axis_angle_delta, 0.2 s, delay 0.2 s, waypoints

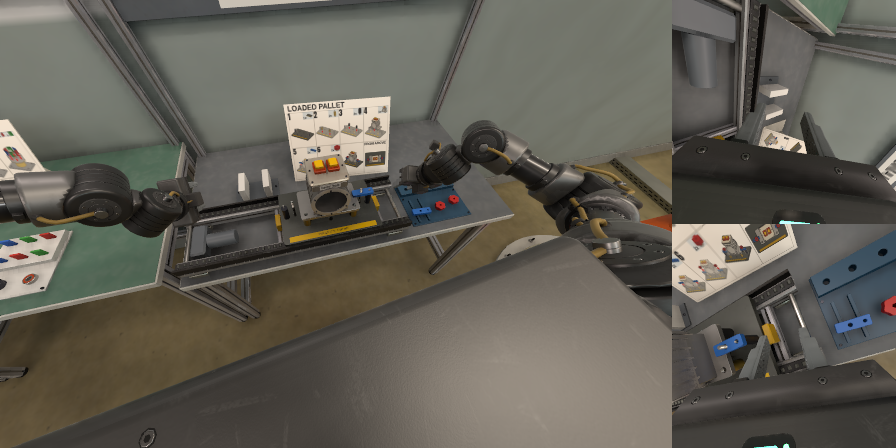R 516 -401 188, 52 5 -85, -27 -94 -22, 41. L 630 210 252, 76 -8 -64, 64 -7 77, 50. Base. Camera 115 -24 740, 51 -18 -84, -34 -94 0

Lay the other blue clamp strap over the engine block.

right position: -0.3 -1.2 -0.5; rotation: 0.36 0.59 -0.72 10.4
left position: 0.0 0.0 0.0; rotation: -0.26 -0.96 -0.07 0.5
base: 0.0 0.0 0.0
